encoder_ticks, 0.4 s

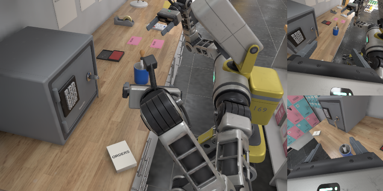R joints 55 51 0 120 -78 89 7, 396 -195 272, 48 76 -44, 82 -57 -10, 89. L joints 6 87 45 100 -32 91 -37, 304 321 332, 29 -86 -42, -95 -29 -8, 110. Torso joints 351. Camera 203 798 702, 18 -75 -63, -97 -26 2
2678,2629,2047,3416,1162,3056,2129,89,2116,3035,2565,3189,1688,3088,1624,110,351

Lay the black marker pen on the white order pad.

2745,2613,1856,3384,1073,3137,2082,56,2116,3035,2565,3189,1689,3088,1624,110,351
